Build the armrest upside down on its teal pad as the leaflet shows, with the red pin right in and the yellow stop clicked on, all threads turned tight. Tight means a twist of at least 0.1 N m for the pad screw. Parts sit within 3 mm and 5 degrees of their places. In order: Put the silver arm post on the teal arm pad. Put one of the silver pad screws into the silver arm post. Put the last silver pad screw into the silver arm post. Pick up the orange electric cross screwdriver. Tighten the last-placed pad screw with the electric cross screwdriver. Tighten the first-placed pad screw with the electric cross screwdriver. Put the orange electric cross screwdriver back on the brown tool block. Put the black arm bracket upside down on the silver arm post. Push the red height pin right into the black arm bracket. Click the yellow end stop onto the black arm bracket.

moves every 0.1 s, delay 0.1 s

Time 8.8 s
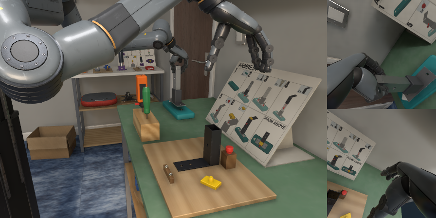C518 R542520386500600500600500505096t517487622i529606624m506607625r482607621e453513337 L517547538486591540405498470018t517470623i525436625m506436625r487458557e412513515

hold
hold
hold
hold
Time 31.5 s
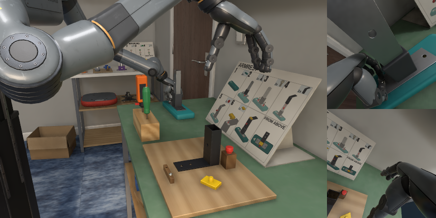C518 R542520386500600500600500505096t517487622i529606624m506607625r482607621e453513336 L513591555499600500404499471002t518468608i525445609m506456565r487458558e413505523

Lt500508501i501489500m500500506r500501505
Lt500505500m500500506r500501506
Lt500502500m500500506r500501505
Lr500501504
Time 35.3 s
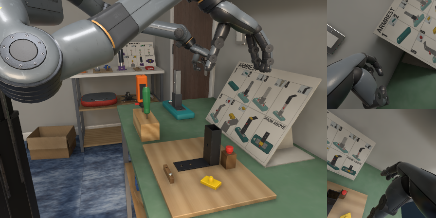C518 R542520386500600500600500505096t517487622i529606624m506607625r482607621e453513336 L553544534515598515406510532013t518474608i526434609m506456575r487460566e437482533

L498463403506524496500e508484503
L486467406506523496500e506484503
L476471412505522496500e505485503
L469475420504521496500e504485503
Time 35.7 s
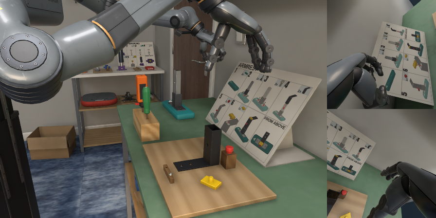C518 R542519385500600500600500505096t517487622i529606624m506607625r482607621e453513337 L551529493527595518424509564013t518474608i526434609m506456575r487460566e440476534

L465479429504519496500e504486503
L463483439503517497500e504487502
L464486450502514498500e503487502
L467488461501512499500e501490502
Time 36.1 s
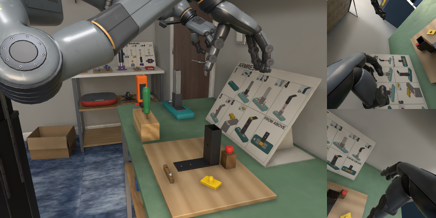C518 R542519385500600500600500505096t517487622i529606624m506607625r482607621e453513337 L537521463536592515444509582013t518474608i526434609m506456575r487460566e441470535

L472491470501509499500e501493501
L480494479500507499500e500496501
L489497489e500496501
L496500496e501498500
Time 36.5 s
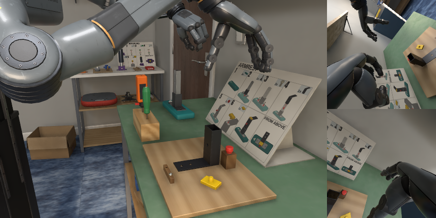C518 R542519385500600500600500505096t517487622i529606624m506607625r482607621e453513337 L527517451540591511455509589013t518474608i526434609m506456575r487460566e441468536

L499500499e500500500
hold
hold
L498506493
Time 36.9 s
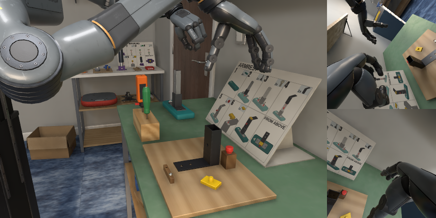C518 R542519386500600500600500505096t517487622i529606624m506607625r482607621e453513337 L526517451539591511455509589013t518474608i526434609m506456575r487460566e441468536

L495514485
L491523475
L488530466501501500500
L486532460
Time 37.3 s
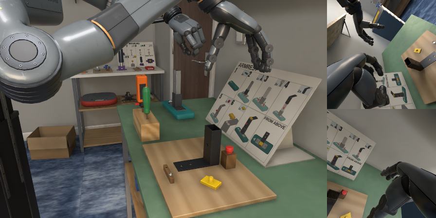C518 R542519386500600500600500505096t517487622i529606624m506607625r482607621e453513337 L524524443539591511455509589013t518474608i526434609m506456575r487460566e444479530

L486531459500500500500
L486531459
L485531459500500500500
L485531460
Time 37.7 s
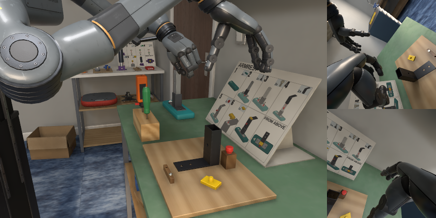C518 R542520385500600500600500505096t517487622i529606624m506607625r482607621e453513336 L518538425539591511455508589013t518474608i526434609m506456575r487460566e448495518

L486533461
L487535463
L487537464
L487539466e496522469
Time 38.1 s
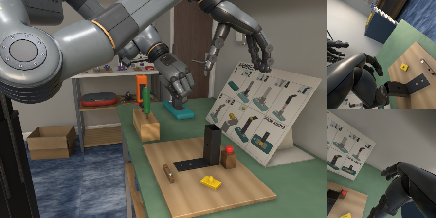C518 R542520386500600500600500505096t517487622i529606624m506607625r482607621e453513336 L513553409539591511455508589013t518474608i526434609m506456575r487460566e448508504

L488540468
L490542471
L491543473
L491543477
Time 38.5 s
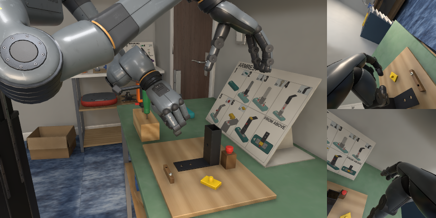C518 R542519386500600500600500505096t517487622i529606624m506607625r482607621e453513337 L508570395539591512455508589013t518474608i526434609m506456575r487460566e444516490

L493539482
L496530490
L498519496
L500509500500500500500
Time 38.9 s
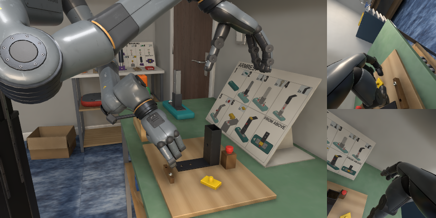C518 R542519385500600500600500505096t517487622i529606624m506607625r482607621e453513337 L506585388539591511455508589013t518474608i526434609m506456575r487460566e441520481

hold
hold
hold
hold
L500502500
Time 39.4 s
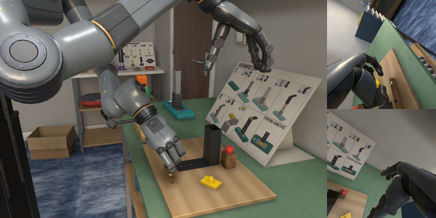C518 R542520385500600500600500505096t517487622i529606624m506607625r482607621e453513337 L506586388539591511455508589013t518474608i526434609m506456575r487460566e440520481

L500505500
L500506500
L499505500
L499505500
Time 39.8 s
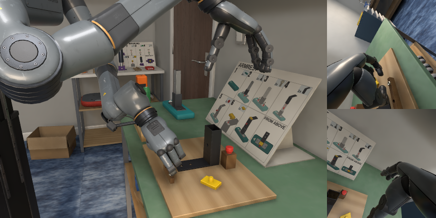C518 R542520386500600500600500505096t517487622i529606624m506607625r482607621e453513337 L506589388539591511455508589013t518474608i526434609m506456575r487460566e440520480

L500505501
L500505501
L500505500
L500505499
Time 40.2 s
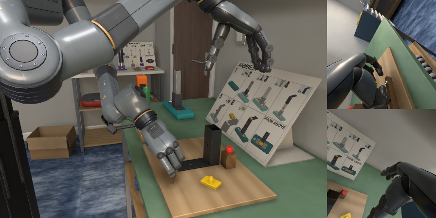C518 R542519386500600500600500505096t517487622i529606624m506607625r482607621e453513337 L506591389539591512455508589013t518474608i526434609m506456575r487460566e439521479

L500505499
L500505500
L500506501
L500505500
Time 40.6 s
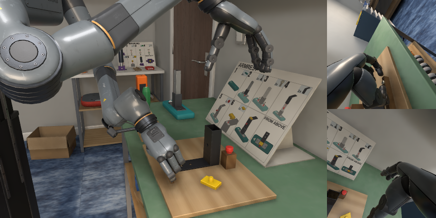C518 R542519385500600500600500505096t517487622i529606624m506607625r482607621e453513336 L506593388539591511455508589013t518474608i526434609m506456575r487460566e439521478

L500505500
L500499501
hold
Li500501499
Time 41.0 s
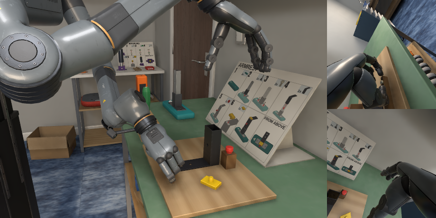C518 R542519386500600500600500505096t517487622i529606624m506607625r482607621e453513337 L505593388539591511455508589013t518474608i526433609m506456575r487460566e438521478

hold
hold
hold
Lt500495500i500505500
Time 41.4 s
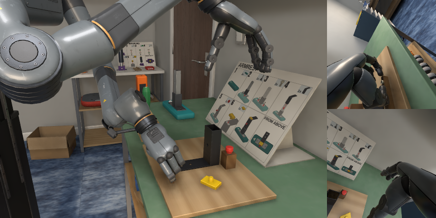C518 R542519386500600500600500505096t517487622i529606624m506607625r482607621e453513336 L506593388539591511455508589013t518474608i526434609m506456575r487460566e438521478

L501500500
hold
Li500505500
Li500505500
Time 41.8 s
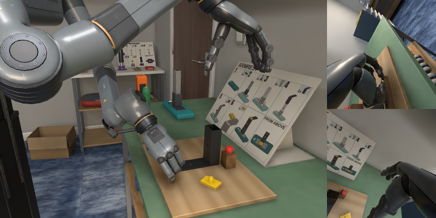C518 R542519386500600500600500505096t517487622i529606624m506607625r482607621e453513336 L506593388539591511455508589005t518469608i525439609m506456575r487460566e438521478

Lt500499500
Lt499497500i499505500
Lt499496500i499505500
Lt500496500i500505500
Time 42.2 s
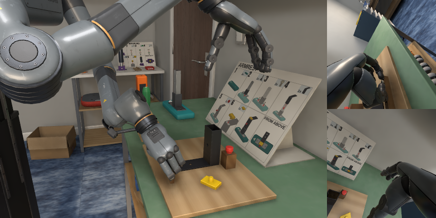C518 R542519385500600500600500505096t517487622i529606624m506607625r482607621e453513336 L506593388539591511455508589000t517467608i525445609m506456575r487460566e439521478

Lt500496500i500499500
L500501501t500500499i500502499
Lt501497498i500504497m500500499
Lt501496497i499507496m500500497r500500497
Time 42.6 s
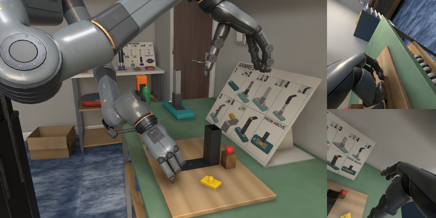C518 R542519385500600500600500505096t517487622i529606624m506607625r482607621e453513336 L506593388539591511455508589000t517465608i525445609m506456575r487460566e439521478

Lt501494497i499508495
Lm500500497r500500497
Lm500500497r500500497
Lt502493497m500500497r500500497
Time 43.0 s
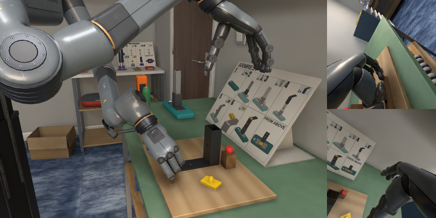C518 R542520385500600500600500505096t517487622i529606624m506607625r482607621e453513336 L506593388539591511455508589000t517465607i525445609m506456571r487459563e439521478

L500501501m500500497
Lm500500497r500500497
hold
Li499508496m500500497r500499497
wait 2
Lm500499498r500499499
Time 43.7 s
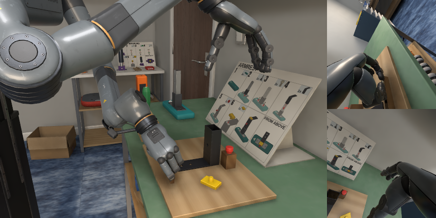C518 R542519385500600500600500505096t517487622i529606624m506607625r482607621e453513336 L506593388539591511455508589000t517465608i525445609m506456564r487458557e438521478

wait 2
L500499501
L500498501
L500495501
L500491501
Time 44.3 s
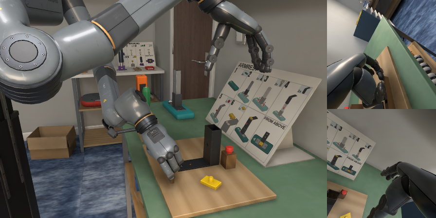C518 R542520385500600500600500505096t517487622i529606624m506607625r482607621e453513336 L506593388539591512455508589000t517465608i525445610m506455564r486458557e439521478

L500485501
L500478501499499500500
L500469505499498500500
L501464512500497500500
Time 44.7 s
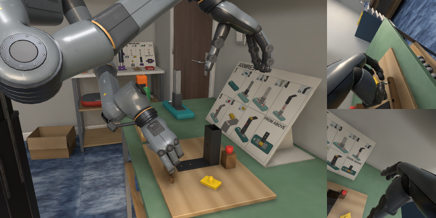C518 R542519386500600500600500505096t517487622i529606624m506607625r482607621e453513337 L506585389539591511454509589000t517466608i525446610m506455564r486458557e440520483

L503463524500495500500
L505466535500493500500
L506471543500492501500e496490534
L506474546501491500500e495488535
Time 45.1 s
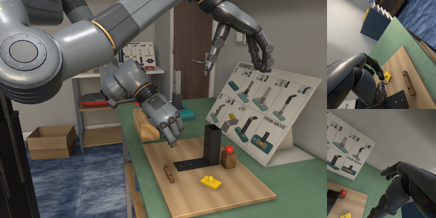C518 R542520385500600501600500505096t517487622i529606624m506607625r482607621e453513337 L507570401538591514447509585000t517466608i525446610m506455564r486458557e439517496

L507477548501491500500
L507480549500492500500
L507482550500492500500
L506483551500492500500
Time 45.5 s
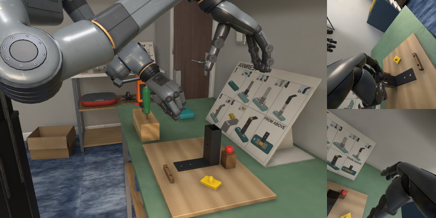C518 R542520385500600501600500505096t517487622i529606624m506607625r482607621e453513337 L510560421536591518438509578000t517466608i525446610m506455564r486458557e433511510

L507485551501492500500
L507487551501491500500
L507488552500491500500e486477529
L507489552500492500500e486475528
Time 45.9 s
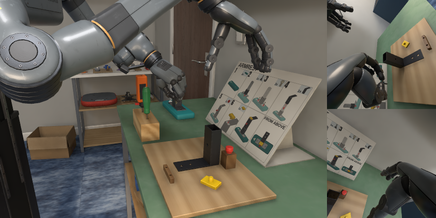C518 R542520386500600501600500505096t517487622i529606624m506607625r482607621e453513337 L512554444533591523428509569000t517466608i525446610m506455564r486458557e426503523

L507491552500492501500
L507492553500492500500
L507494553500492500500
L507497553501492500500
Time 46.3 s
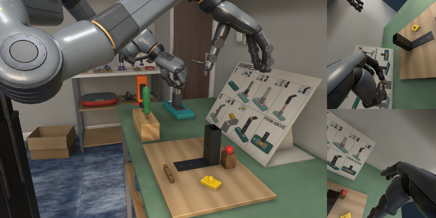C518 R542520386500600501600500505096t517487622i529606624m506607625r482607621e453513337 L514550466530592526421509561000t517466608i525446610m506455564r486458557e419492533

L507499553501491500500
L507501554500491500500e488477512
L507504553500492500500
L507507553501492500500
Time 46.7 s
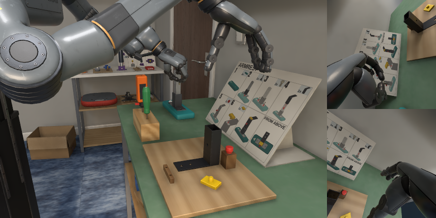C518 R542519386500600501600500505096t517487622i529606624m506607625r482607621e453513337 L517550489527592530414508550000t517466608i525446610m506455564r486458557e414482538

L506513551500492500500
L507518549500492500500
L506524546500492500500
L505530541501492500500
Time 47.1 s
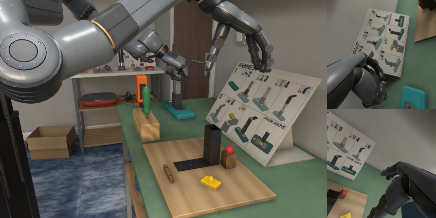C518 R542519386500600500600500505096t517487622i529606624m506607625r482607621e452513336 L519556511523592533409508540000t517466608i525446610m506455564r486458557e411482538

L504538533501492500500
L504544525500492499500
L502547516500493499500
L501545509500494500500
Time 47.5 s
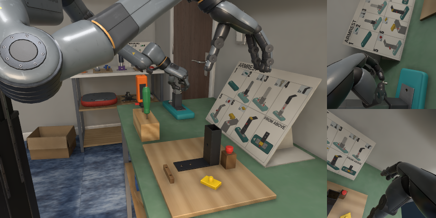C518 R542519386500600500600500505096t517487622i529606624m506607625r482607621e453513337 L521573525519592535405508529000t517466608i525446610m506455564r486458557e411496531

L501533503500496500500
L500520500
L499509499
hold
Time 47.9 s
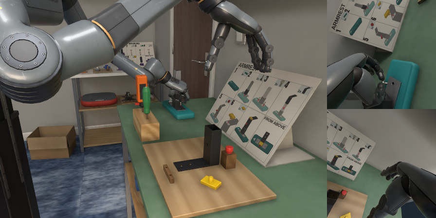C518 R542520386500600500600500505096t517487622i529606624m506607625r482607621e453513337 L521586527517592536403508524000t517466608i525446610m506455564r486458557e412503525

L500500500
hold
hold
L502502500
L503505500
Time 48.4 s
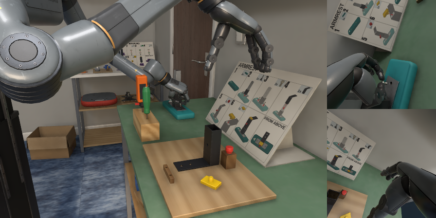C518 R542520386500600500600500505096t517487622i529606624m506607625r482607621e453513337 L521586527517592536403509525000t517466608i525446610m506455564r486458557e412504525

L502506499
L501506499
hold
hold
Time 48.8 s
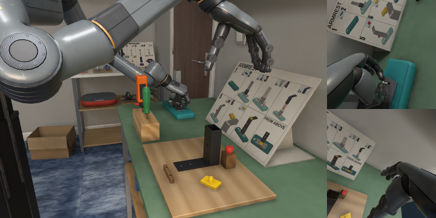C518 R542520386500600500600500505096t517487622i529606624m506607625r482607621e453513337 L522589527517592536403508524000t517466608i525446610m506455564r486458557e413505523

hold
L500500500
Le502498502
L501501500
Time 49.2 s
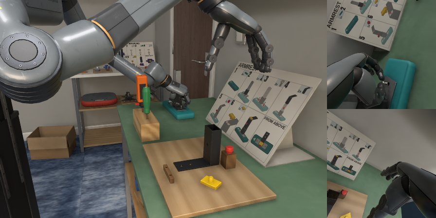C518 R542519386500600500600500505096t517487622i529606624m506607625r482607621e453513337 L522589527517592536403509524000t517466608i525446610m506455564r486458557e413505524

hold
L500502500
L500504500
L500500500
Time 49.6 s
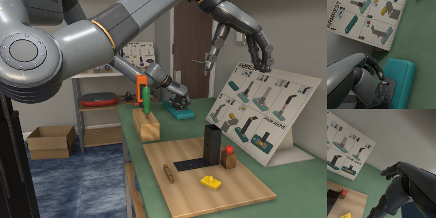C518 R542519385500600500600500505096t517487622i529606624m506607625r482607621e453513337 L522589527518592536403509525000t516466608i525446609m506455564r486458557e414505523

hold
hold
hold
hold
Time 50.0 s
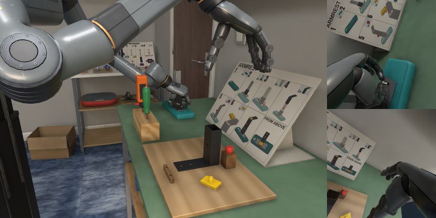C518 R542520386500600500600500505096t517487622i529606624m506607625r482607621e453513337 L522589527517592536403509525000t516466608i525446610m506455564r486458557e414505523

L499499500
hold
L500497500
L500495500
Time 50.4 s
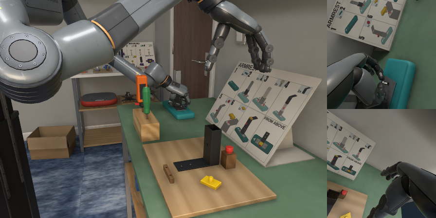C518 R542519386500600500600500505096t517487622i529606624m506607625r482607621e453513337 L522588527517592536403509525000t516466608i525446610m506455564r486458557e413505524

L500496500
hold
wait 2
L499500499
L497501498
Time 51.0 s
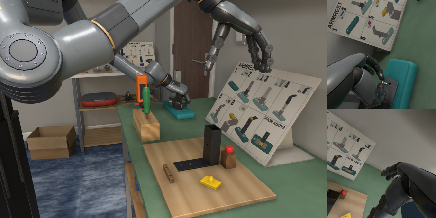C518 R542519386500600500600500505096t517487622i529606624m506607625r482607621e453513337 L522588527517592536403509525000t516466608i525446610m506455564r486458557e413504524

L497502498
L499503499
L500504500
L500504499
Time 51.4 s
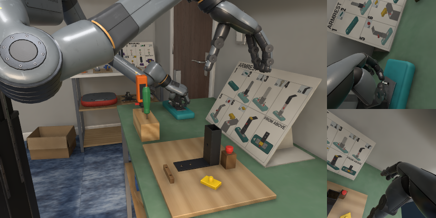C518 R542519386500600500600500505096t517487622i529606624m506607625r482607621e453513337 L521589526517592536403509525000t516466608i525446610m506455564r486458557e413505523

L500504500
L499504500
L500504500
L500504500
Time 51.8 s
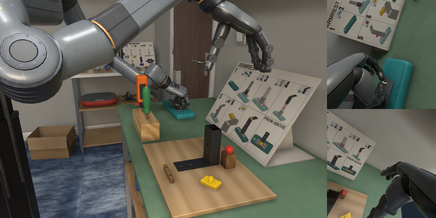C518 R542520386500600500600500505096t517487622i529606624m506607625r482607621e453513337 L521590526517592536403509525000t516466608i525446609m506455564r486458557e413506522

L500504500t503492496r500499500
L500500500
hold
hold
